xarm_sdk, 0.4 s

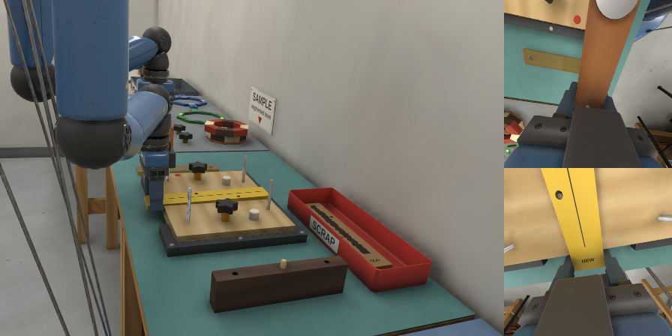R 263 24 908, 2 -1 -100, -21 -98 1, 55. L 363 279 1009, 0 0 -100, -98 22 0, 40. Base. Camera -86 -838 1326, 55 77 -33, 83 -55 10
right.set_servo_cartesian([263.5, 24.1, 907.5, 179.6, -1.5, -12.3])
right.set_gripper_position(501)
left.set_servo_cartesian([363.0, 278.6, 1009.1, 179.9, 0.0, -102.6])
left.set_gripper_position(364)
base.move(0.0, 0.0, 0.0)

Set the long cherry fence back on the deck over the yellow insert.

right.set_servo_cartesian([263.7, 24.8, 903.7, 180.1, -0.2, -12.3])
right.set_gripper_position(383)
left.set_servo_cartesian([362.7, 278.7, 1010.7, 180.0, 0.1, -102.6])
left.set_gripper_position(248)
base.move(0.2, 0.0, 0.0)
